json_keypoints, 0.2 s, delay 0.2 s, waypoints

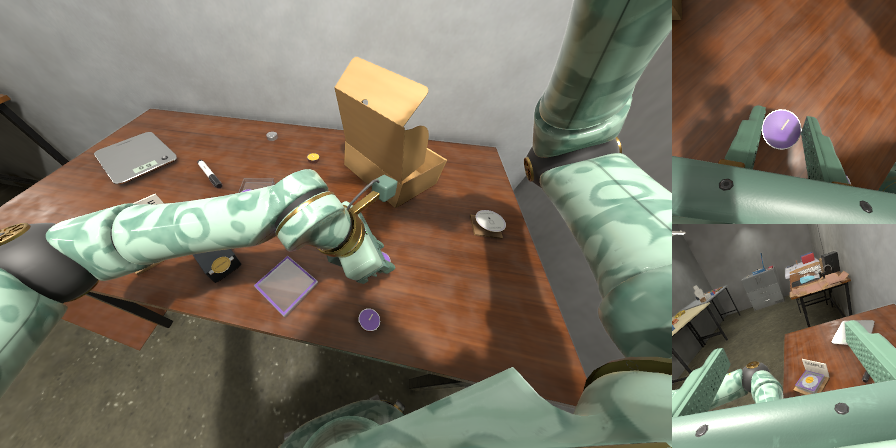R 464 -60 440, 46 88 -7, 88 -47 -10, 110. L 396 -164 70, 0 -60 -80, -100 0 0, 36. Base. Camera 229 -23 425, 58 -19 -79, -31 -95 0
{"right": {"points": [408.2, -165.7, 448.7, 406.4, -29.3, 446.5, 520.7, -89.8, 434.1]}, "left": {"points": [396.3, -91.7, 165.8, 367.8, -163.6, 69.9, 423.9, -163.8, 69.8]}, "base": [0.0, 0.0, 0.000]}

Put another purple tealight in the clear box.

{"right": {"points": [408.0, -165.7, 448.9, 406.1, -29.3, 446.7, 520.5, -89.9, 434.4]}, "left": {"points": [457.9, -37.1, 176.1, 451.5, -113.4, 79.9, 503.5, -98.6, 79.8]}}
